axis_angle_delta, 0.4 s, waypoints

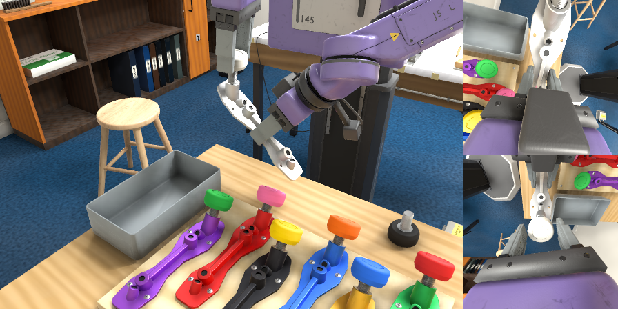R 468 -49 255, 0 -10 -100, 99 15 -2, 60. L 473 17 133, -5 -67 -74, -100 7 0, 30. Camera 1038 318 493, -70 -47 -54, -54 84 -3

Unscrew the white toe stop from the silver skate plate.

right position: 0.0 0.0 0.0; rotation: 0.01 0.10 0.99 31.8; gripper: 4.7
left position: 0.0 0.1 0.1; rotation: 0.68 -0.12 -0.72 0.4; gripper: 0.0
